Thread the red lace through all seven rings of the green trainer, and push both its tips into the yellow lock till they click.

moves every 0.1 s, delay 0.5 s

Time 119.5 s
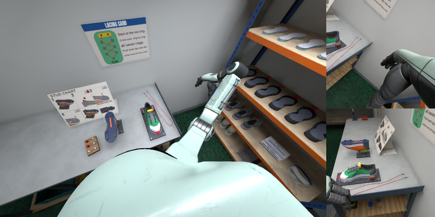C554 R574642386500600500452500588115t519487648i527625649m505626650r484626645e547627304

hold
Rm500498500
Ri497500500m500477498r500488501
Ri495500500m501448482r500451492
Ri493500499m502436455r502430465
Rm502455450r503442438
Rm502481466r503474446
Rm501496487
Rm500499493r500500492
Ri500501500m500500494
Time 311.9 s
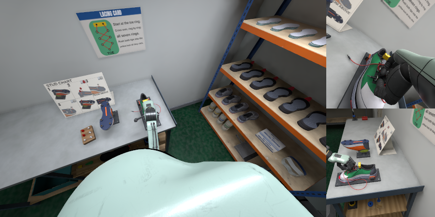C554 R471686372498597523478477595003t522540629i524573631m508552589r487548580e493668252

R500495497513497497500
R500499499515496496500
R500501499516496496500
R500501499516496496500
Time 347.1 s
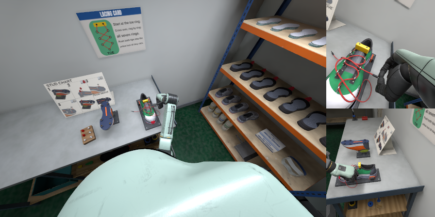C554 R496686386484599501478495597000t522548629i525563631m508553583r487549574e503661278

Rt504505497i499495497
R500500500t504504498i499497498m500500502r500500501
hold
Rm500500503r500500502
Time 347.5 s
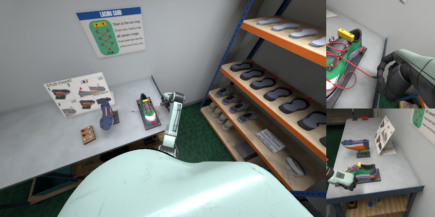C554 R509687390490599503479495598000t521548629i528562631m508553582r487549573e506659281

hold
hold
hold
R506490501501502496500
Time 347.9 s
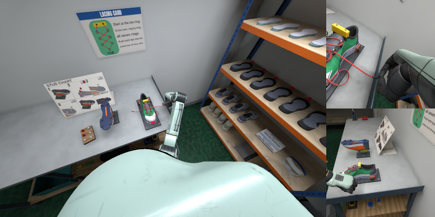C554 R511687391491600503478495597000t521548629i525562631m508553582r487549573e507659282

R514479503503503493500
R518470505505504490500
R521465506505504488500
R519460504505504486500t501506497i501495497
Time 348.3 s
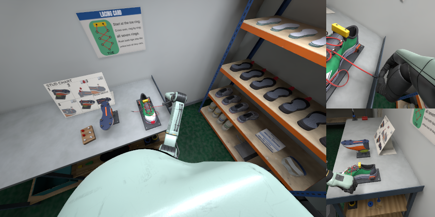C554 R511687391491600503478495597000t522548629i525563631m508553585r487549575e507659282

R514456502506504485500
R508452500506503484500t501508497i501494497m500500499
R503450497506502483500
R498449495506501482500t502509496i502492496r500500499
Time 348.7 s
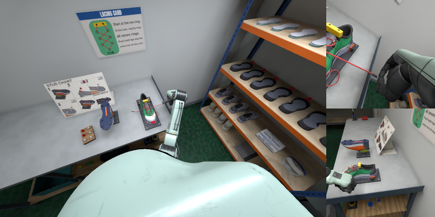C554 R518677392503600509482492598000t523548629i525563631m508553585r487549575e507658284

R492451493505499483500
R474466490501493489500t502509494i502491494m500500499
R456483486497487494500
R445497484494483499500t501511493i500490493m500500498r500500499
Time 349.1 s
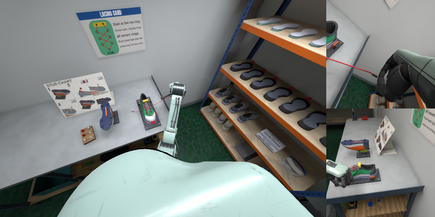C554 R525657393526595517485486598000t523548629i525563631m508553584r487549575e504657287

R441506484492481502500
R441509484492481503500
R441510484491481504500t502512493i502489494r500500499
R440511484491480505500
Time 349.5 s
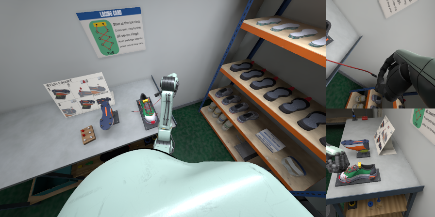C554 R518639390543587524476485596000t524548629i527563631m508553583r487549574e499655290

R441514485491480505500t502514492i502488493m500500499r500501499
R443520485490479505500t502514491i500487492r500501499
R446526485490478505500
R451534486490478505500
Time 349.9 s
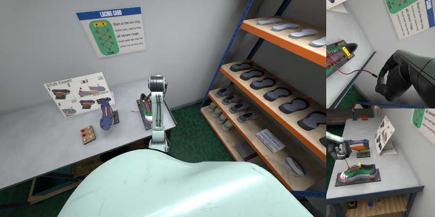C554 R492641383535590526450494587000t523548629i525563631m508553582r487549573e493656290

R456541487490478505500t504515490i503487491m500500499r500500499
R463549489491478505500
R470555491491479505500
R478559493491481505500t504517489i503486490m500501499r500500499
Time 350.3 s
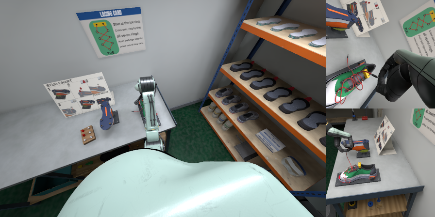C554 R466648376522595522427501568000t521548629i525562631m508553581r487550572e487656289

R483560495492482505500
R487560495493483504500t505518488i504485489m500500499
R489558496494484504500
R492549502495488504500t505519488i504484489m500500499r500501499
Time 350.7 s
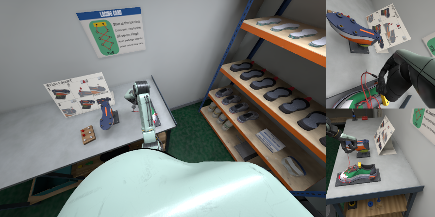C554 R448667371511598514409504540000t521548629i525562631m508553580r487550571e486658286

R496538509497492503500
R498526512t502510494i502492495
R499517512m500500501r500499501
R500508508500500500500t501511493i501490494m500500502r500499502
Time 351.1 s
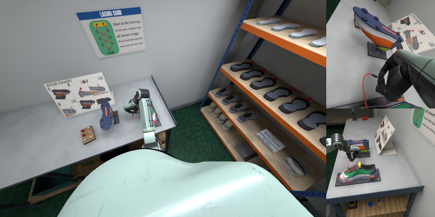C554 R441693368504600504401503514000t522548629i525562631m508553579r487550570e486657286

Rt502515491i500488492
Rm499500500
Rt503514492m500500499r500500499
Rt503512493i502489493m500500497r500501497
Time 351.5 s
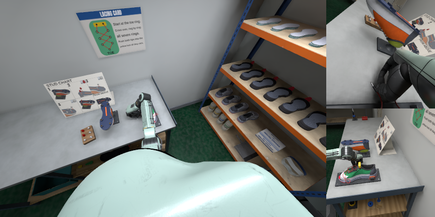C554 R439708372500600500400500504000t523550629i527561630m508553578r487551569e485653292

Rt503509494i502492495m500500497
Rt503505496i502496497m500500497r499501497
Rt502502498i501499499m500501497r499501497
Rt501499499i499501500m500501497
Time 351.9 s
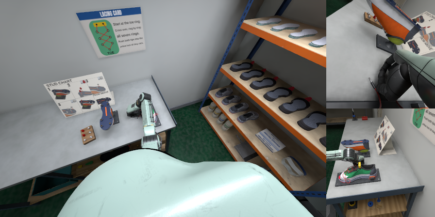C554 R439709374500600500400500504000t520550628i525562630m508553580r487550571e485653293

R500496500t500499499i499502500m500500499r500501500
R500486500500502500500t500496500i499504501m500499505r501498505
R502479499500507500500t501493501i499508501m500496510r501496511
R504482497500516500500t500492501i498509501m500499509r500498508
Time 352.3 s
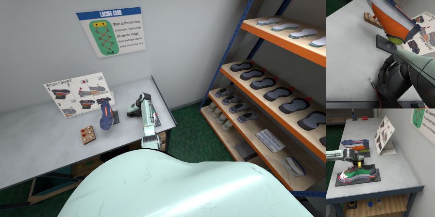C554 R439709374500600500400500504000t521549628i527562630m508554576r486552567e485653293

R506487497500522500500m500500507r500499507
R508489498500524500500t500498500m500501507r500500505
R509492499500524500500
R510496499500524500500
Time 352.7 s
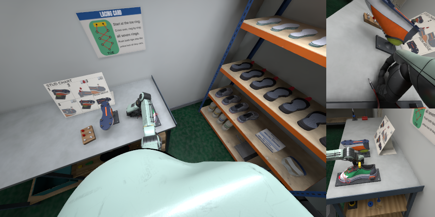C554 R439705374500600500400500507000t521546628i526566630m508553577r486551569e485654292

R511498499500524500500i500499499
R512500499500522500500t501501500
R511501499500519499500i500499500
R508501500500514499500t500501500
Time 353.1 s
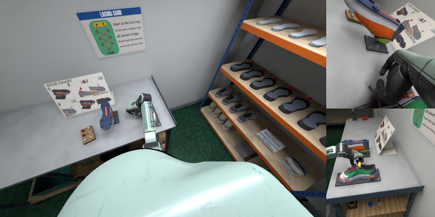C554 R442699373500600500408500539004t522539629i524573631m508552588r487549579e487660282

R505501500501509500500
hold
R500500500
hold
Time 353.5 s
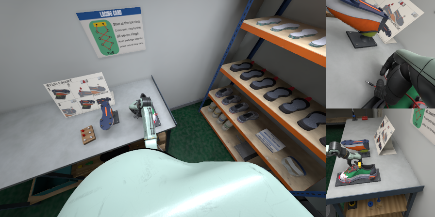C554 R447699372500600499427500568004t522540629i524573630m508552590r487549580e488663273

hold
R500509499500499500500
R499517498500498500500
R499520498500498500500
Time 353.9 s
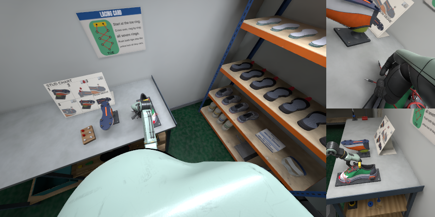C554 R449699372500600500435499576003t522540628i524572631m508552590r487549580e489664271

R499519499500498500500
R500515500
R500511500
hold
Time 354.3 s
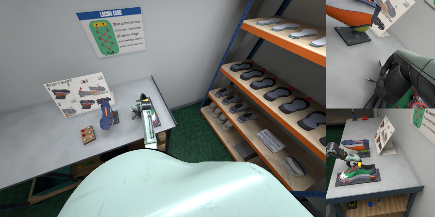C554 R449703372500600500434500575003t522540628i524572631m508552590r487549580e489664270

R501504499r500499500
hold
hold
Rt499499501
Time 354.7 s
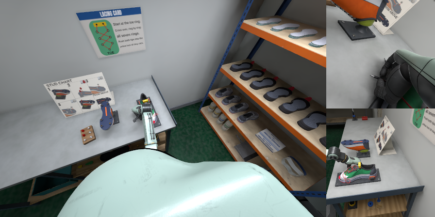C554 R448709372500600500432500574003t522541628i524572631m508552590r487549580e489664270

hold
R501502500500500500500
R501502500500504500500t499498501
R501501500500508501500
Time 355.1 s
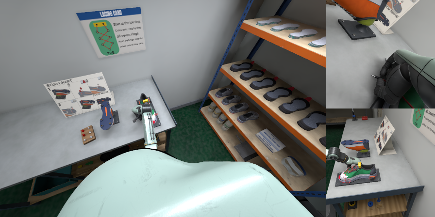C554 R448709372500600500433500574002t523541628i524572631m508552590r487548580e489664270

R501502499500507501500t499498501
R501503499500505500500t499499500
Rt500500499
Ri499500500
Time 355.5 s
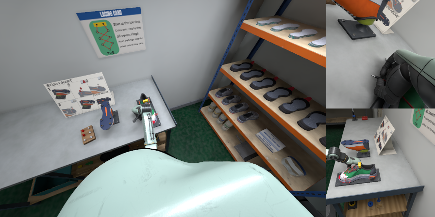C554 R448709372501600500435501576002t523541629i524572631m508552590r487548580e489665269

Rt500501500
R501502499i499501501
hold
Rt500504500i500497501
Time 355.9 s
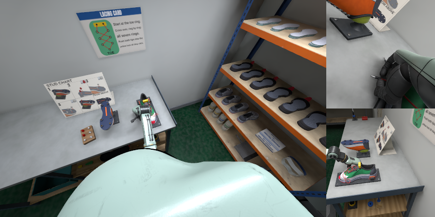C554 R448710372501600500440501580003t522540629i524572630m508552590r487548580e489665268

Rt500505500i500496501
Ri500496501
Rt500504500i500496501
Rt500503500i500496501
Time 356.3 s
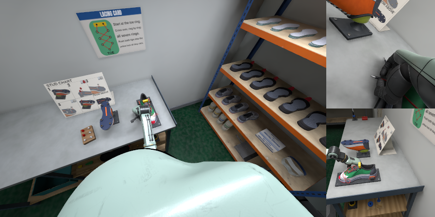C554 R448710372501600500440500580002t522541629i524572630m508552590r487548580e489665268

Rt500504500i500495500
Rt500501500i500500501
Rt501504497i501496498m500500499r500500499
Rm500500497r500500498
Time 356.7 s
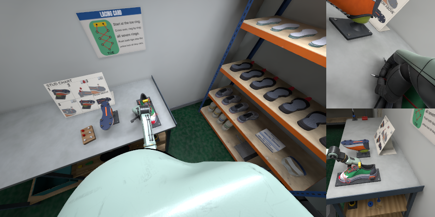C554 R448710372500600500440500580000t522546629i525567630m508552590r487548580e489665268

Rr500500497
Rm500500497
Rr500500498
hold
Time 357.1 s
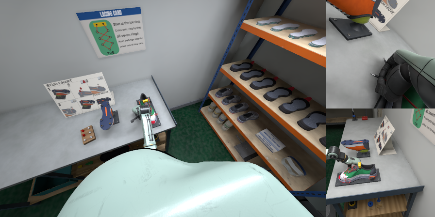C554 R448709372500600500440500580000t522547629i525565631m508552590r487548580e489665268

Rr500500498
hold
hold
hold
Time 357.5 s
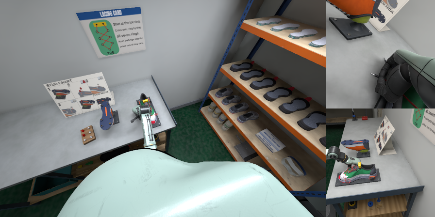C554 R448710372500600500440500580000t522547628i525565630m508552586r487549578e489665268

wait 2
R500491498
R500481498
R499476499
R499479499
R499488500m500500499
Rr500500499
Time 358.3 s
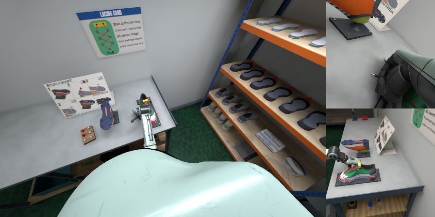C554 R448709372500600499440501580000t522547628i525565630m508552586r487549577e489665268

Rm500500498
hold
Rr500500499
hold
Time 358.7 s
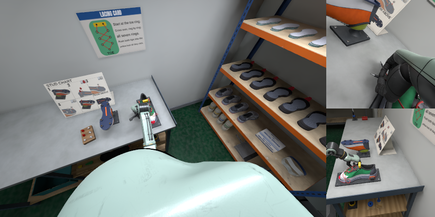C554 R448700371500600500441500580000t522547628i525564630m508552586r487549576e488665269

hold
R500488500502501501500
R501474499505502501500
R503460498507502501500
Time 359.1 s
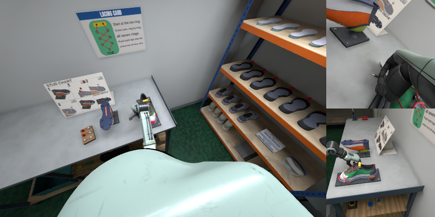C554 R448700371500600500441500580000t522547628i525564630m508552584r487549575e488664269

R504450497509502501500
R504445497510503501500
R506443498510503502500m500500501
R512442501511504502500r500500501
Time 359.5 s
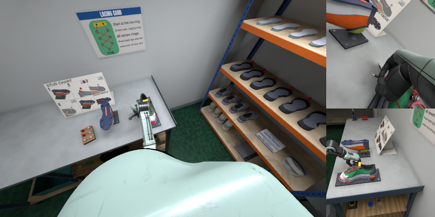C554 R448695371499600503442497581000t522547628i525564630m508552584r487549574e488665268

R518444503512504502500
R527449506513504502500
R535455510513504502500m500500501
R543464514512504501500
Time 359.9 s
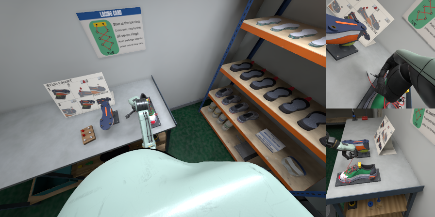C554 R450671371498598519446483582000t522547628i525564630m508552584r487549574e488665267

R549474517512504501500
R553484519512504502500
R554495519513504502500r500500501
R548514516514504502500
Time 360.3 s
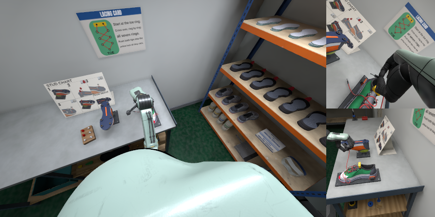C554 R461648374496593538452465580000t522547628i525564630m508552585r487549575e491664270

R538532513515505502500
R520546507513505501500
R503552502511504501500
R488546499509503501500
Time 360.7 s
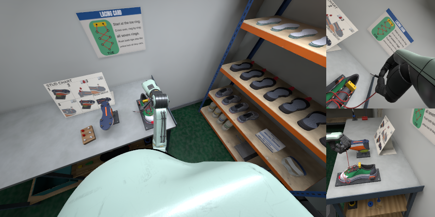C554 R484640383496584554457450575000t522547628i525564630m508552585r487549575e498665268

R477535498507503501500
R471524498504502500500
R470515498503501500500
R472511498
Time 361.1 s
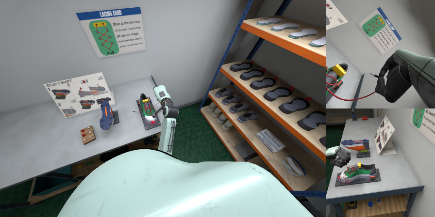C554 R494656387498572569463435566000t522547628i525564630m508552585r487549576e497668251

R474510498502500500500
R480511498
R486511498
R493507499r500500499
